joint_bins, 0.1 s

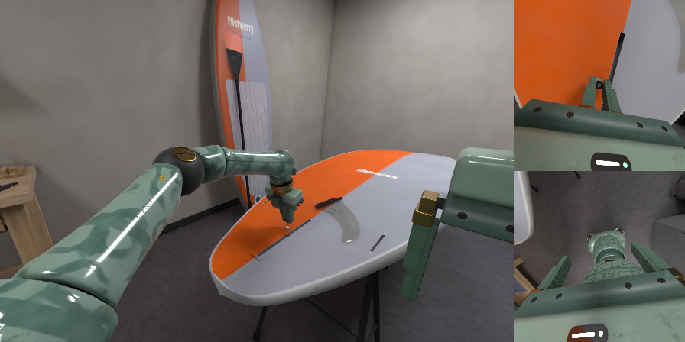R joints 146 10 -86 91 -93 122 -137, 412 11 1095, 0 0 -100, 0 -100 0, 110. L joints -49 140 46 56 139 -73 27, 712 425 890, 29 0 -96, 1 -100 0, 13. Torso joints 169. Camera 213 67 1245, 67 68 -30, 71 -70 0

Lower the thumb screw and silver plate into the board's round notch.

127 128 128 128 128 128 128 255 132 127 127 134 125 127 140 0 129
